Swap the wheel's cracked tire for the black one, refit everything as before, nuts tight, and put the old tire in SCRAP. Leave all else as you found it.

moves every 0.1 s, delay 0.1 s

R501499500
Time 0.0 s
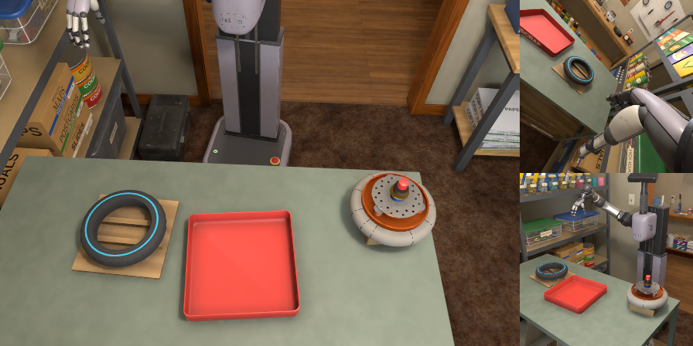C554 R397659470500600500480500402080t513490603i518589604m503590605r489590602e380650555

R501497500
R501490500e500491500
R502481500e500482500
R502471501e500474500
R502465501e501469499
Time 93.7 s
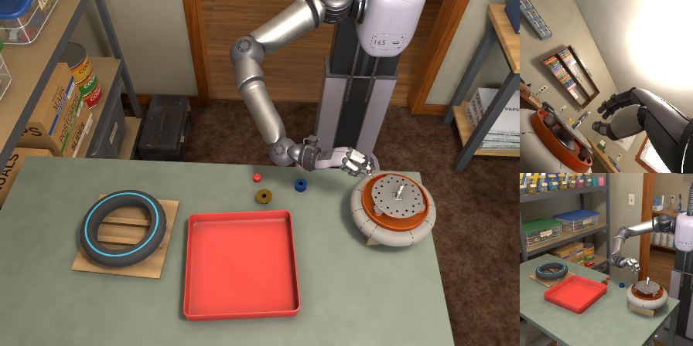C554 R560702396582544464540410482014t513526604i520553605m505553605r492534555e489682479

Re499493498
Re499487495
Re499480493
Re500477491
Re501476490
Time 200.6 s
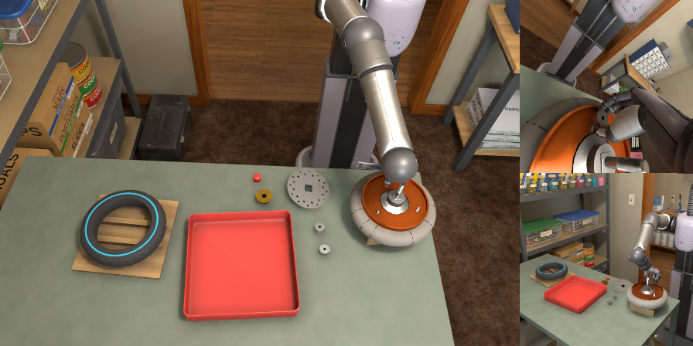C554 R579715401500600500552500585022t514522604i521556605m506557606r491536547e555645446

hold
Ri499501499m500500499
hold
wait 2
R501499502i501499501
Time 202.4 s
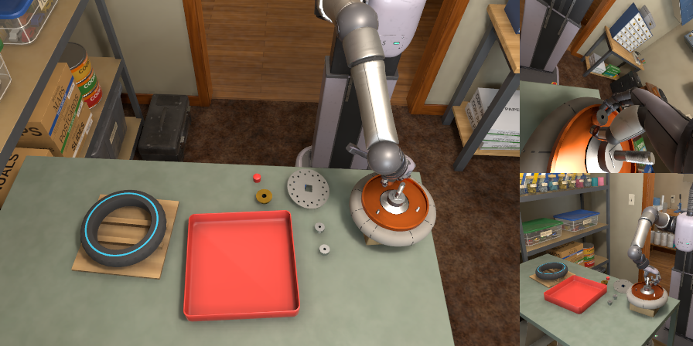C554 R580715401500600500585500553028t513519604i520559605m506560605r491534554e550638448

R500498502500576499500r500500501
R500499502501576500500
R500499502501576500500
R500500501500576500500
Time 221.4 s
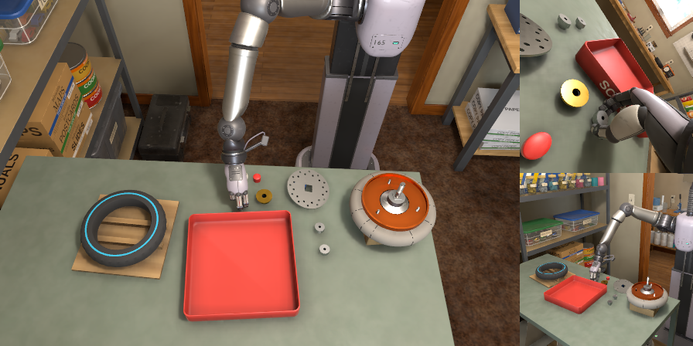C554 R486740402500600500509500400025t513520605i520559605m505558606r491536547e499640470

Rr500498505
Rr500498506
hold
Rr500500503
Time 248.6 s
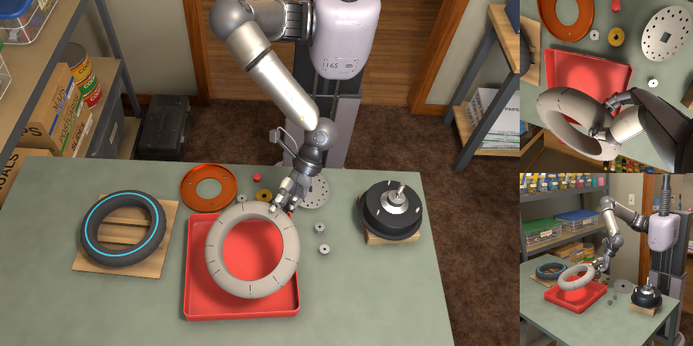C554 R504703368441532426520595525033t513516605i519562605m506562605r491536547e484628437

R486505496
R496500500499501500500
hold
Rt502538484i499480495m498482495
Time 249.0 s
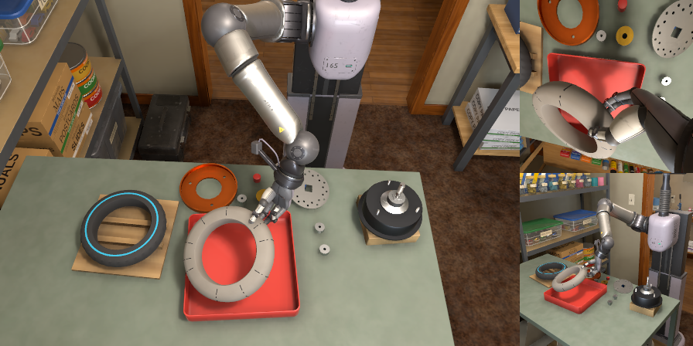C554 R497707365438537431525593528033t513516605i519562605m506562605r491536547e480631437

hold
R501497501499500502500
hold
R501502501500500501500e498505498
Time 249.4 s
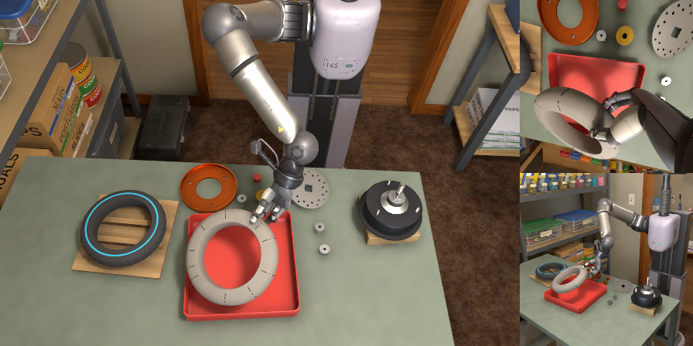C554 R496707365438538431525593528033t511516604i521562605m504563605r491536547e480631437

R499511500501500500500
R497517499502500499500
R497519498503500498500
R498517499502500498500
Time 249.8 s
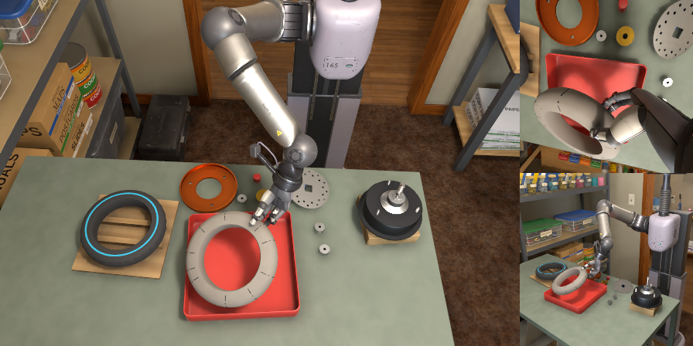C554 R496710365438539432526592530033t511516604i521562605m504563605r491536547e480633436

R499515499502501498500
R499512500503500497500t502521495i499490498m500490498
R500508500t499500500i500499500m500499500
R501505501502500498500t500499500i500501500m500501500
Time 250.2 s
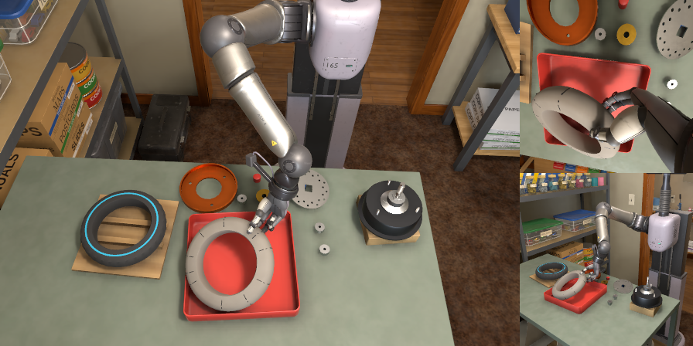C554 R495716364440545434529590534034t511516604i521562605m504563605r491536547e479636434

R503504503503500498500t500498500i500502500m500502500
R504508505504500496500t500497500i500503500m500503500
R506512506505500495500t501491499i500507499m500507499r500499502
R507517508507500493500t501494499i499506499m500507499r500499504
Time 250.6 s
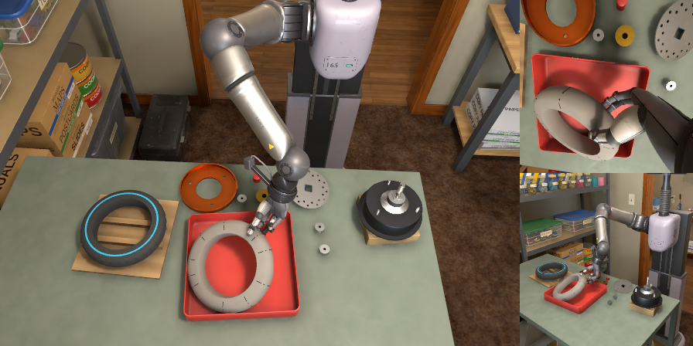C554 R495718365441549435532587537041t511513605i521567606m505567606r491536547e479638434

R508520509509500492500t501498500i499504500m500506499r500499504
R507521508511500490500t501501500i499501500r500499505
R506519506512500489500i499498500r500499505
R504517504513500487500t501501500i499496500m501498500
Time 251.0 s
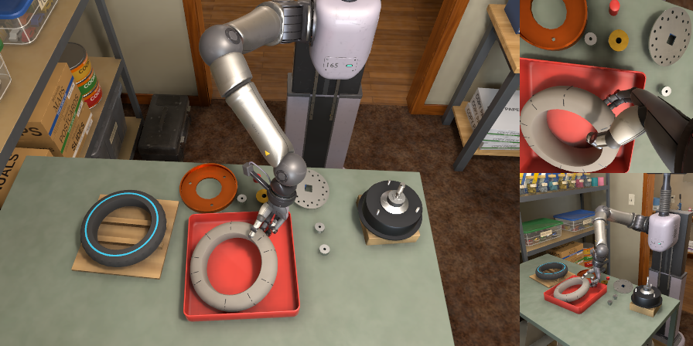C554 R497724367446559440539581544055t512508604i520576605m505576605r491534551e478641433

R503516503515500486500i499495500m501497500
R502516502515500486500i500494500m501497500
R502517502515500486500i500496500m500496500
R501517502513500488500t500501500i501497500m500495500
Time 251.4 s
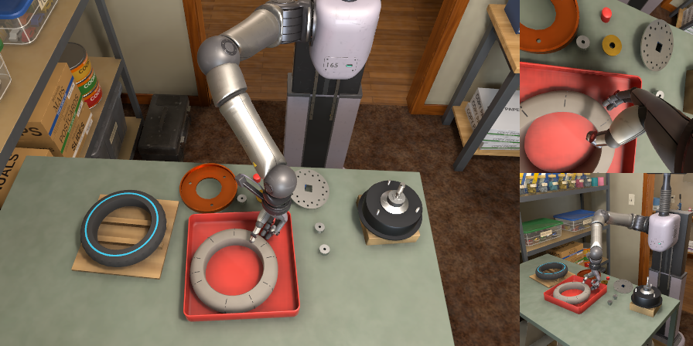C554 R498731368455575451550567555050t513509604i519571605m506574605r491534555e477648431

R501515501511500490500
R501512501508500493500
hold
hold
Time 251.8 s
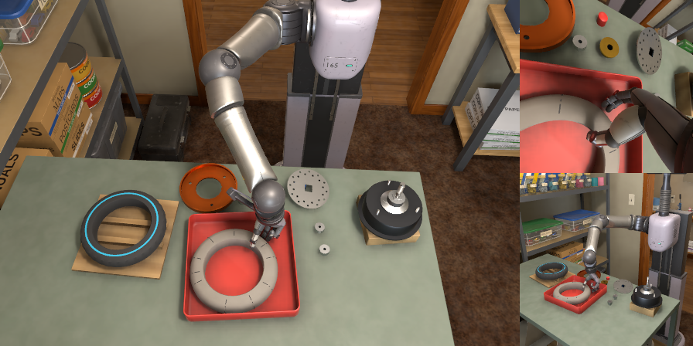C554 R499736369465585461557552563046t513510604i520569605m506569605r491534555e477654430

hold
hold
R504495504
R506491506e495496504
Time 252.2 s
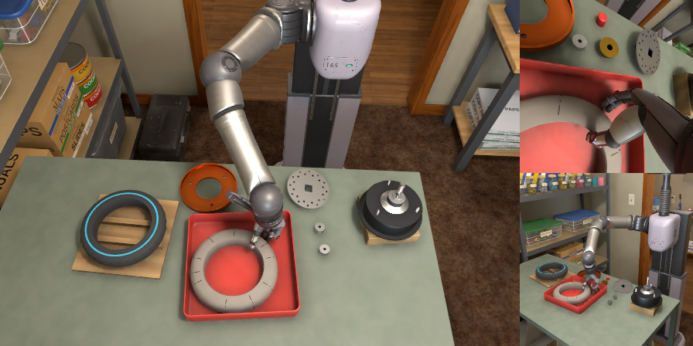C554 R499737369466586463558550564047t513509604i520569605m506569605r491534555e477655429

R508486508
R508483508t500503500
R505475506
R502467502t500497500i500503500m500503500
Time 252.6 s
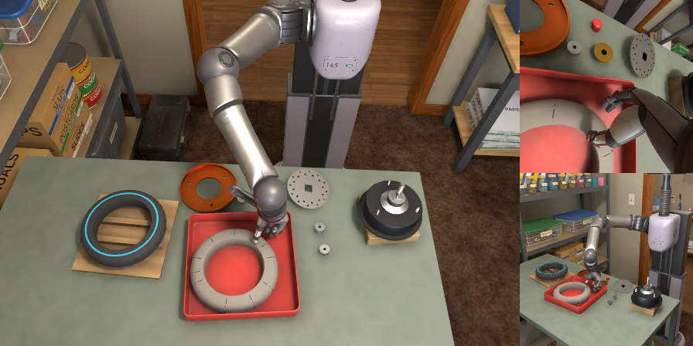C554 R501733371466586463558550564046t513510604i520569605m506569605r491534555e476654430

R501459500
R500454499
R501451500
R501452500
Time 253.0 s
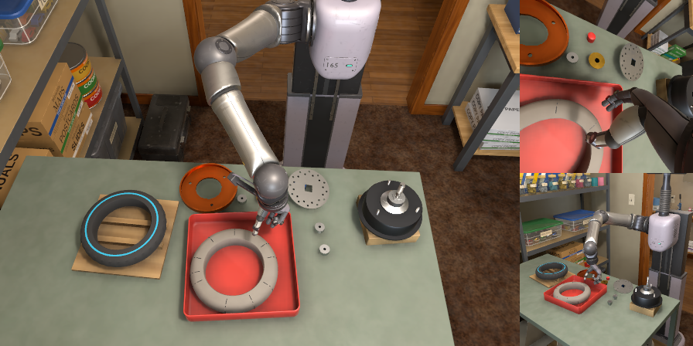C554 R501721371466586463558550564051t513507604i520571605m506571605r491534555e475648432

R501465501
R501479501
hold
R501497500
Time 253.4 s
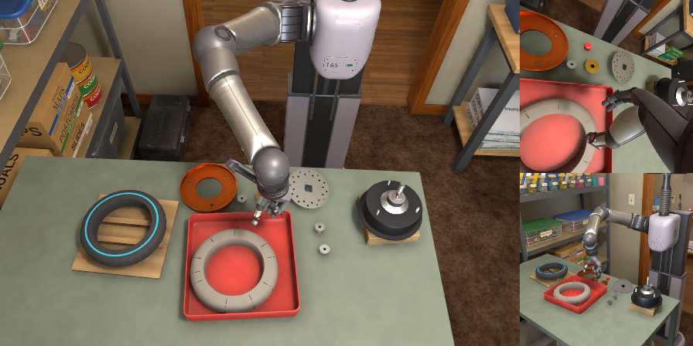C554 R501710371466586463558550564052t513507604i520571605m506572605r491534555e475642435

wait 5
R502500501
hold
hold
hold
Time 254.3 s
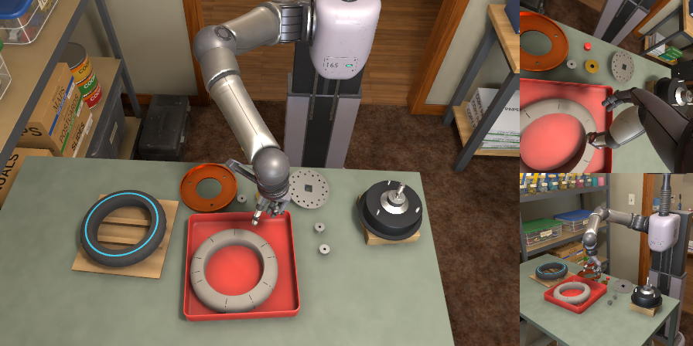C554 R501710371466586463558550564052t513507604i520571605m506572605r491534555e475642434

R499500503501501499500
R495501506503504497500
R489503511506507495500e492501506
R483505516508510492500e490499508
R479506521511513490500e488497511
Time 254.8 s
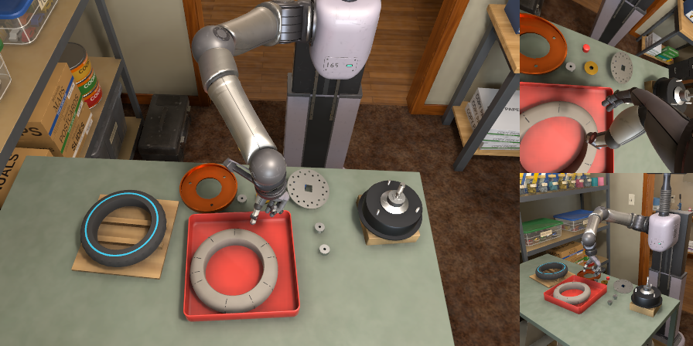C554 R499711372467588466561547564052t513507604i520571605m506572605r491534555e474643435

R475506525512517486500e485496514
R472505527513521483500e483496517
R469503528513524479500e481496520
R468501528511528476500e480495522
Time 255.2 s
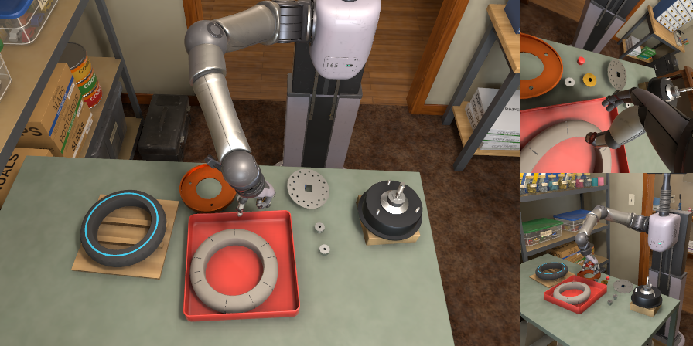C554 R492714380475595483576530557052t513507604i520571605m506572605r491534555e469642439

R466498526509532473500e478496525
R464495522507536470500e477498528
R461492517504539468500e476502529
R456490513500542468500e476503531
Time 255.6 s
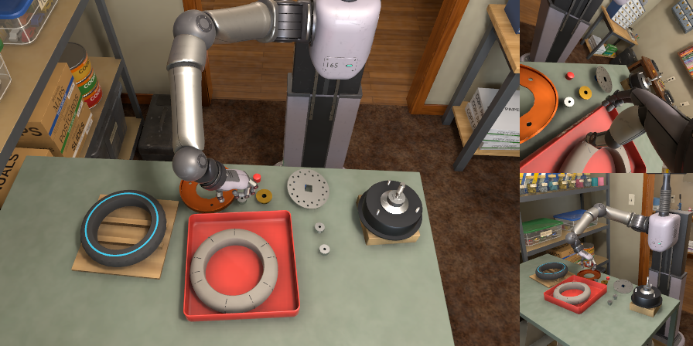C554 R482714388500600498595501530052t513507604i520571605m506572605r491534555e462640447

R450488509496544468500e477504533
R443488506493546470500e478506533
R436488505490547471500e480508533
R430490507489548474500e481509533
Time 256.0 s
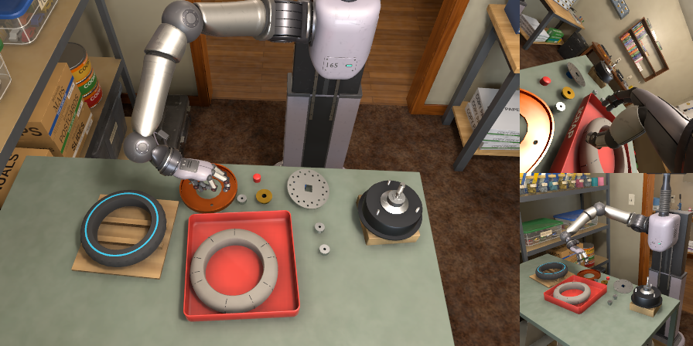C554 R468710391532594489593467485052t513507604i520571605m506572605r491534555e455641457

R425492510487547477500e483511532
R422494514487546481500e485511530
R422497518487544484500e487513528
R425500522488541487500e489513525
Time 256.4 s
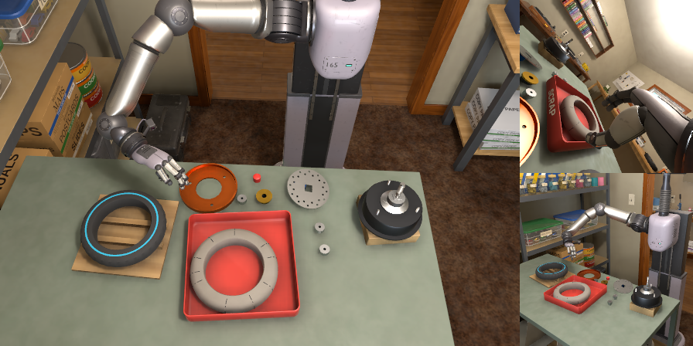C554 R445707393543580458563440450052t513507604i520571605m506572605r491534555e449644467

R430502525489537489500e492512522
R438504526490533492500e492513519
R447504526492528494500e494511516
R457504523494523496500e495510514
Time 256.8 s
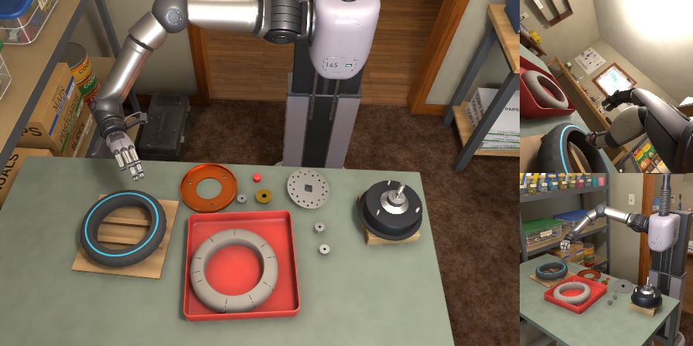C554 R422707399529568433530427439052t513507604i520571605m506572605r491534555e446648474

R468504519496518497500e496508510
R480502513497512498500
R490501507
hold
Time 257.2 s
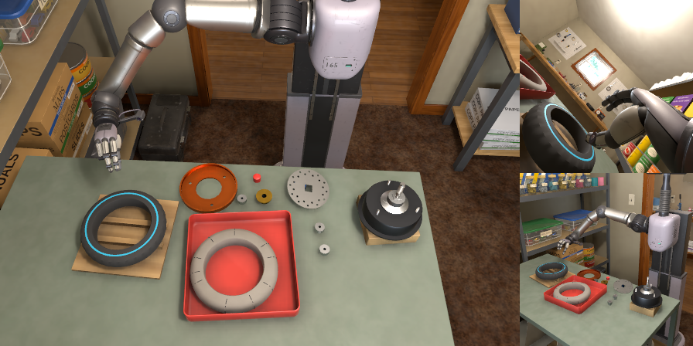C554 R409709405516563424513423438052t513507604i520571605m506572605r491534555e445650478

hold
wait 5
R501499499
hold
hold
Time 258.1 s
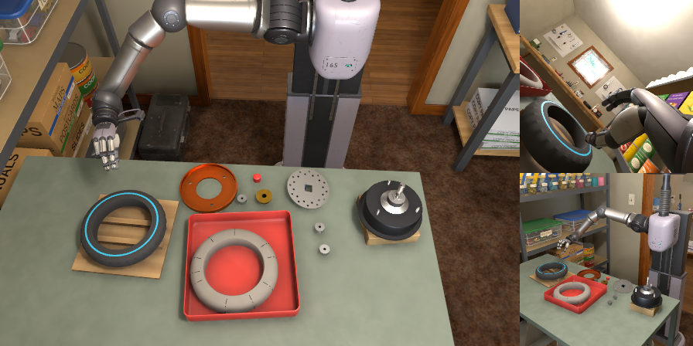C554 R408709406515563423511422438052t513507604i520571605m506572605r491534555e445651478

hold
hold
Re501499496
Re502498493
Re503498487
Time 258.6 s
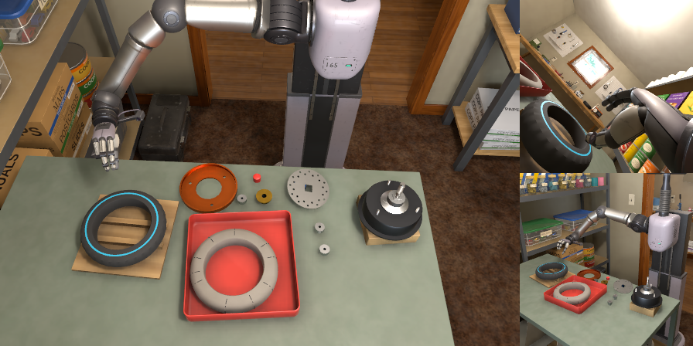C554 R408709406515563423511422438052t513507604i520571605m506572605r491534555e445651478

R502505499
R503517496
R504528494
R503535494
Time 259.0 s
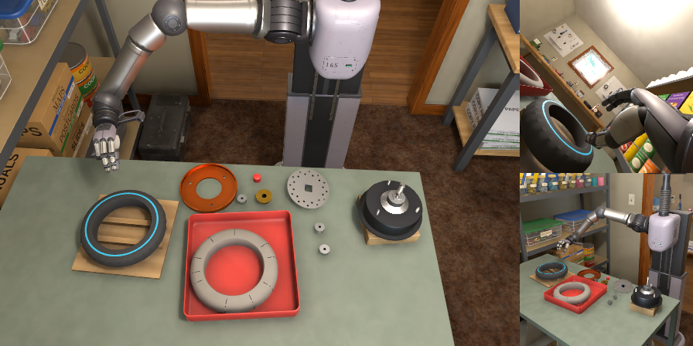C554 R408710405515563424512422438052t513507604i520571605m506572605r491534555e445652475

R502534495e495535506
R501528496
R501523497
R502520497
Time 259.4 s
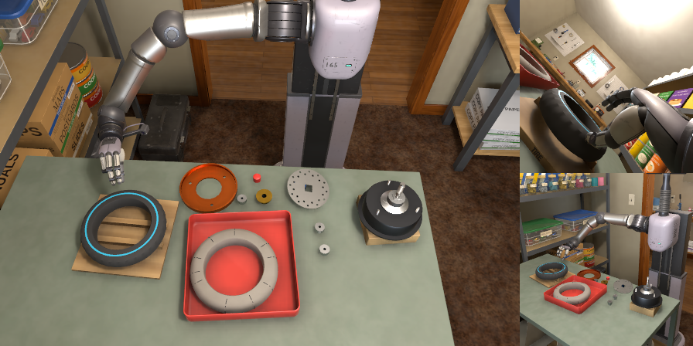C554 R409721403515563424512422438052t513507604i520571605m506572605r491534555e444662477

R502519496
R503518494
R503516492
R504513490
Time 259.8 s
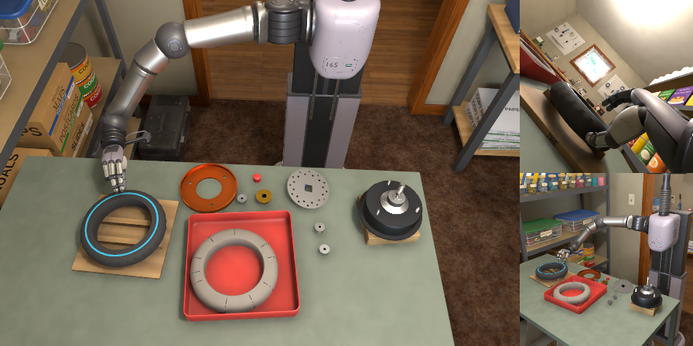C554 R409728402515563423511422438052t513507604i520571605m506572605r491534555e444668473

R504511490
R504509489
R503507491
hold
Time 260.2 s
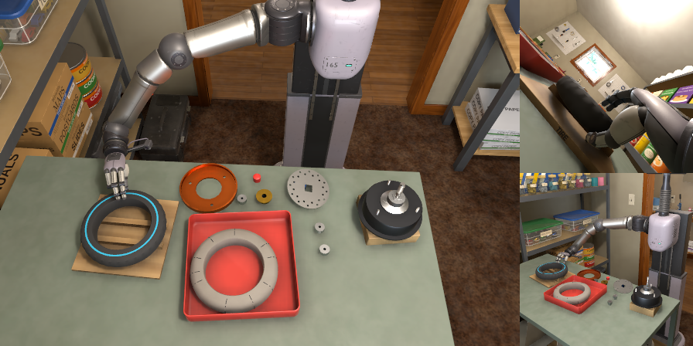C554 R409732399515563423511422438052t513507604i520571605m506572605r491534555e446673469

hold
hold
Rt500506500i500494500m500495500
hold
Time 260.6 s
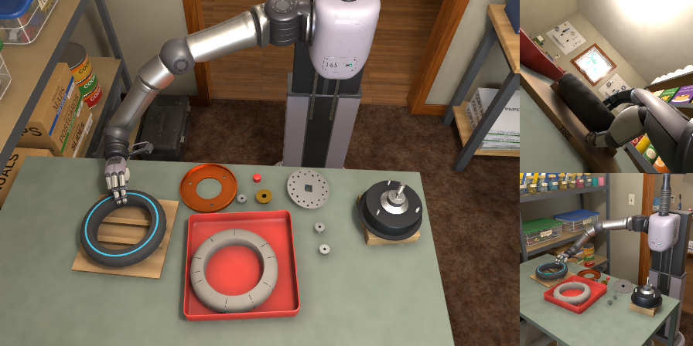C554 R410733397515563423511422438052t513507604i520571605m506572605r491534555e447674467

Rt500506500i500494500m500495500
Rt500505500i500495500m500495500
Rt500499500i500495500m500495500
Ri500501500m500495500
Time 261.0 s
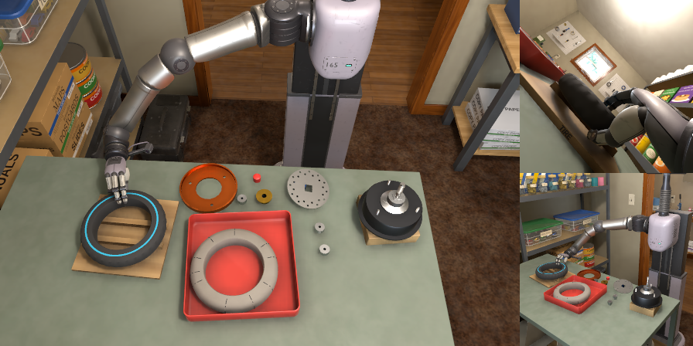C554 R410733397515563424511422438040t513512604i520565605m506566605r491534555e447674467

R502499500m500495500
Rt500509500i499497500m500498500
Rt501522496i499489498m499492497r500501498
Rt502523495i499488498m499491496r500500497
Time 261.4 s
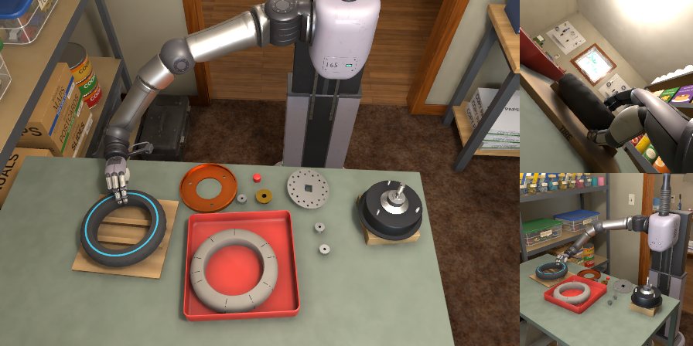C554 R410733397515563424511422438037t513513604i520563605m506562605r491534555e447674467

Rt502523495i499489498m499490496
R501497500500500501500t502524494i499488498m500490497r500500498
Rt502525494m500490497r500500498
Rt502526493r500500498
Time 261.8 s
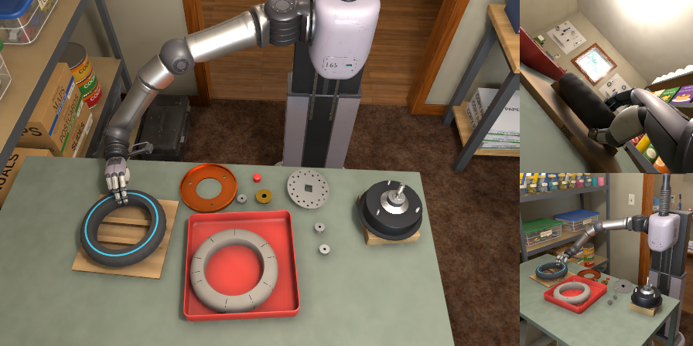C554 R410734397515563424512422438034t513514604i520561605m505560604r491534552e447674467

Rt502527492i499488497m499490496r500500498
R502498501t502528492r500501498
Rt503531490i498486496m499488495r500501498
Rr500501498
Rt503532489i499485496m500487495
Rr500501499
R502497501
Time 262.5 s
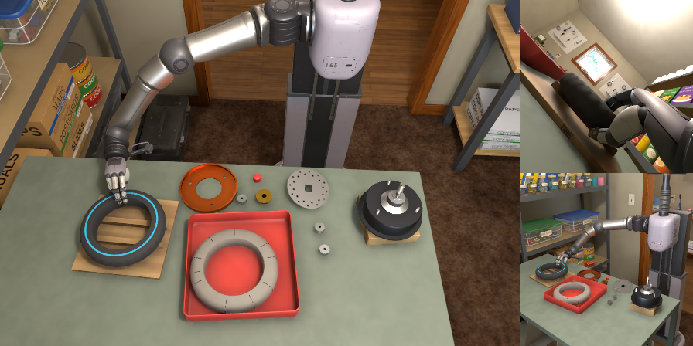C554 R409734397514563424512423438032t512515604i519561605m505559604r491535548e447674467

R502496501t503534488i498484496m499487495r500501499
R502495502
hold
Ri499484496
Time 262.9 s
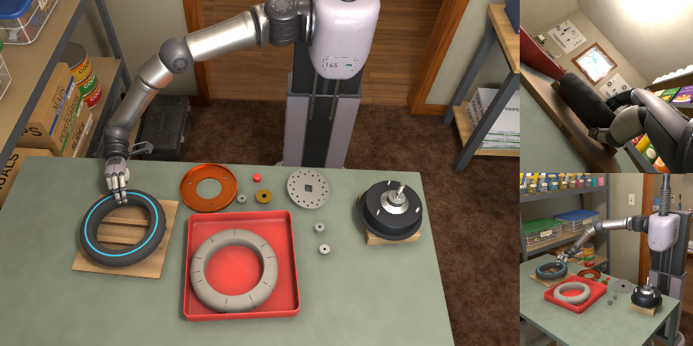C554 R410733397514564424512423438032t512515604i519561605m505559604r491536547e447674467

R502497501
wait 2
R502494501497500500500
R502490501496500499500
R502487501495500499500
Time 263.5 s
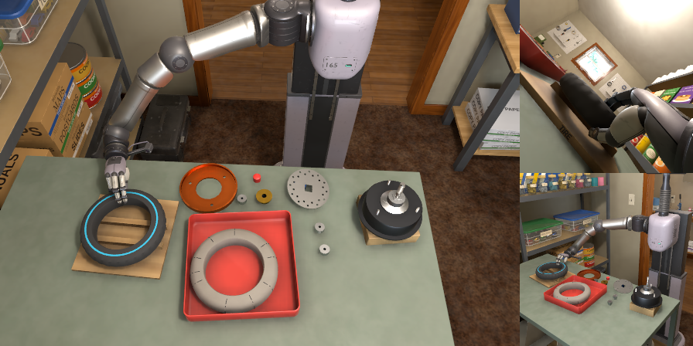C554 R410733397514563424512423438033t512515604i519561605m505559604r491536547e447673467

R502483501495500499500
R502474501
R501464502
R502457502496500500500
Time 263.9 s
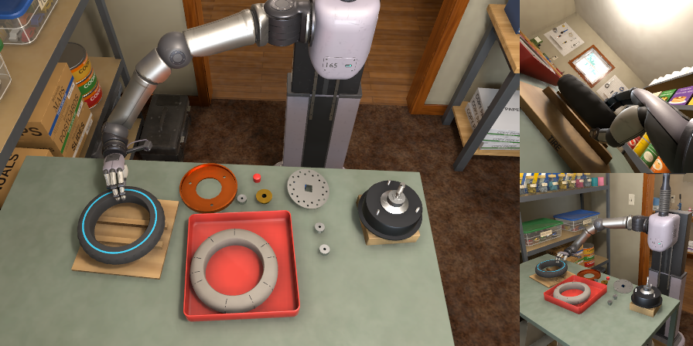C554 R409728397515561422511421440033t511515604i519561605m505560605r491536547e446671469

R503457503
R504466502e499477512
Re500483501
hold
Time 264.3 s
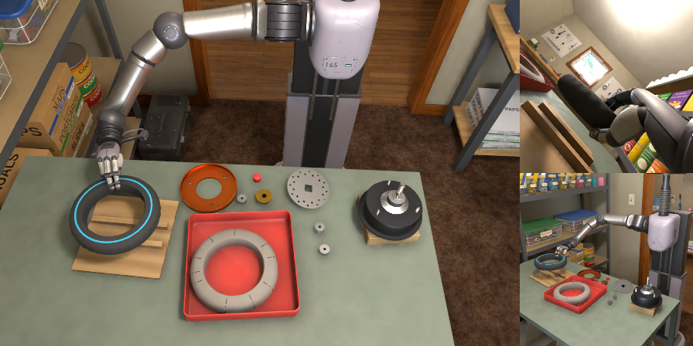C554 R409717398515560421511420441033t511515604i519561605m505560605r491536547e443663478

hold
hold
R502495502
hold
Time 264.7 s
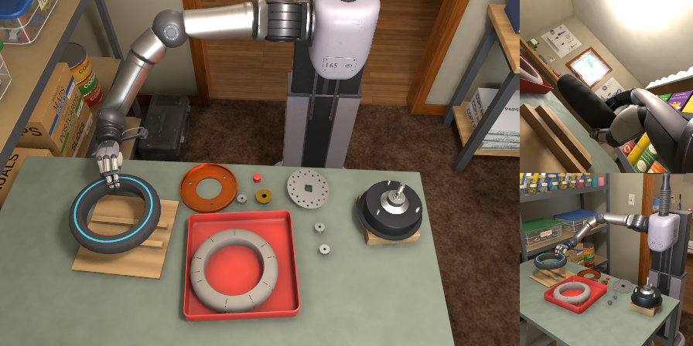C554 R409716397515560421511420441033t511515604i519561605m505560605r491536547e444660476

hold
B497504500
Rt506533488 B489514500
B480527500
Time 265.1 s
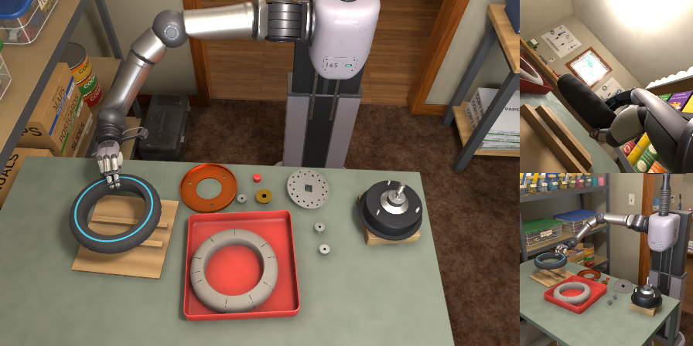C554 R410716397515560421511420441033t511515604i519561605m505560605r491536547e444660477

R506492505497500500500 B472538500
B467544500
B465547500
B466546500
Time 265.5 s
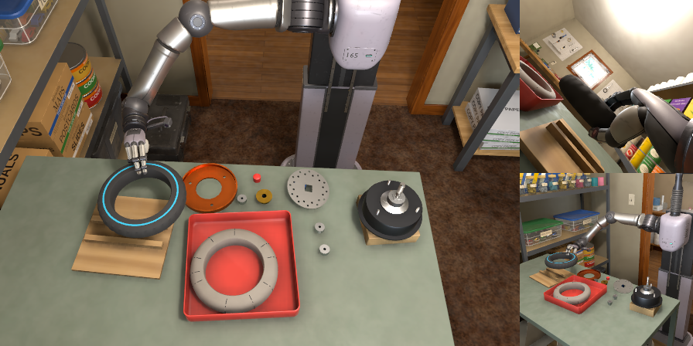C554 R427715409515559421511419442033t513515604i519562605m505560605r491536547e459660487

B470541499
R501498501 B476532499
B485520500
B494508500
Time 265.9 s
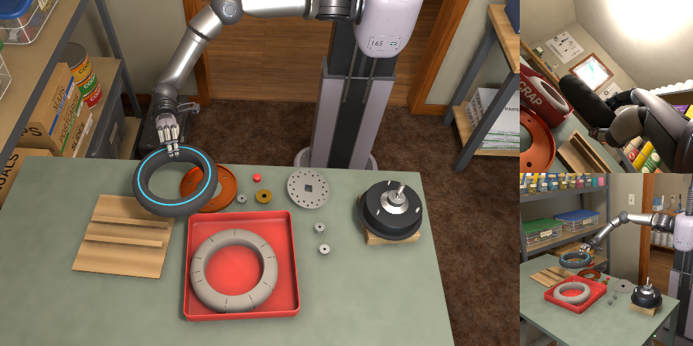C554 R444715421515559420511419442033t513515604i519562605m505560605r491536547e477661499

hold
hold
hold
hold
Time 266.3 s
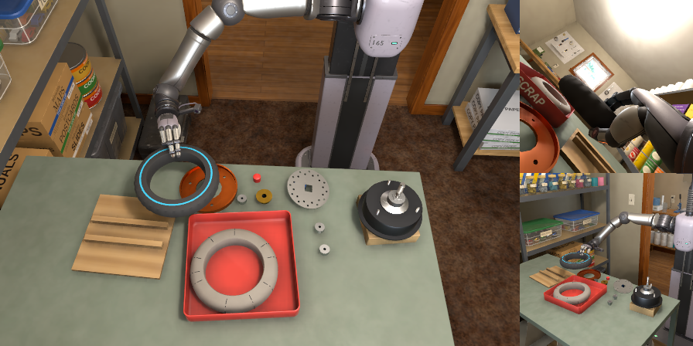C554 R443716421515559421511419442033t513515604i519562605m505559605r491536547e479661500

hold
hold
hold
R503496501
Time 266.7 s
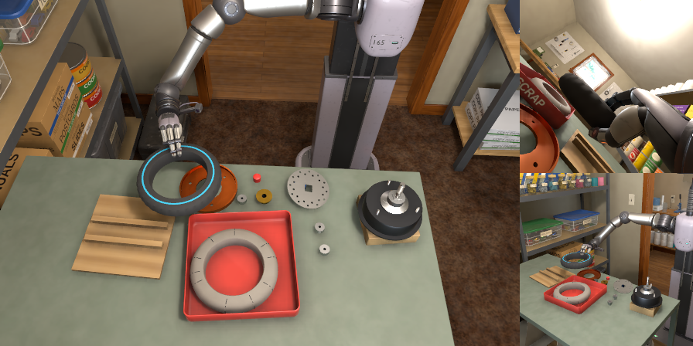C554 R444716421515559421511419442033t513515604i519562605m505560605r491536547e479661500

R512490498498496500500
R523483495498492500500
R538477491498487500500
R551474487499483500500
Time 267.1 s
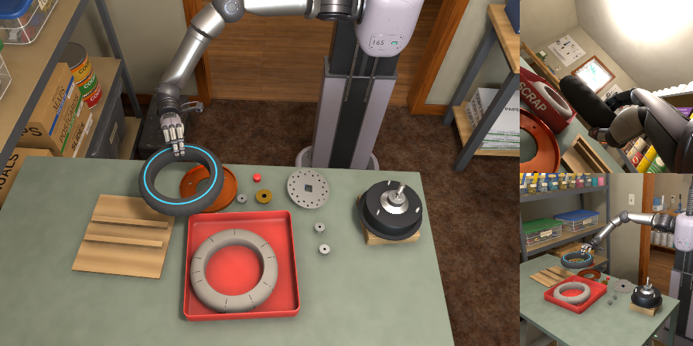C554 R448713420519559421514419443033t513515604i519562605m505559605r491536547e479659500

R560474484499480500500t503533489i499482495m500487495
R564476483499479500500
R565478482498478500500e512476481
R566479482498478500500e512479479
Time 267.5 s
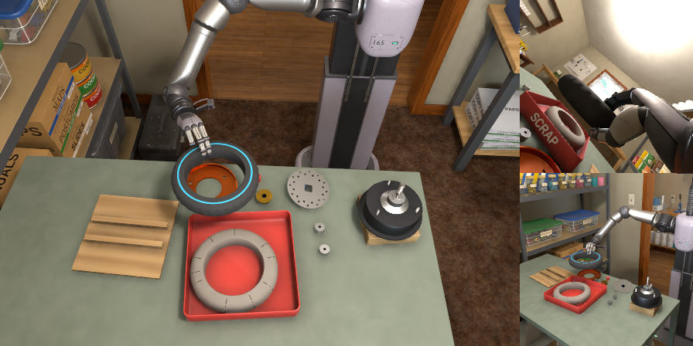C554 R466707415534559427525420446033t512515604i520561605m506560605r491536547e481650496

R566479481498478500500e513482477
R567481481499478500500e513485478
R567481481499478500500
R567482481499478499500
